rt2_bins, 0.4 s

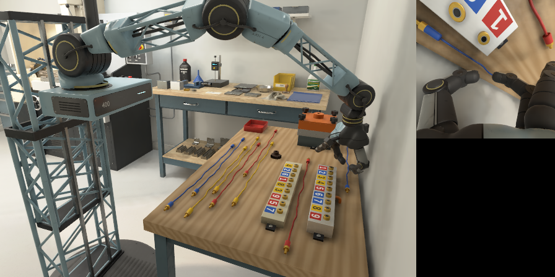R 932 250 914, 9 22 -97, -60 79 12, 25, tips 0 -24 158, 30 123 158, 0 23 160, -30 123 158. Base. Camera 774 -762 1350, -32 88 -35, 94 34 0

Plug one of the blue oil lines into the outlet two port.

0 128 128 107 128 128 128 211 128 127 128 128 128 128 128 128 128 128 128 128 128 128 128
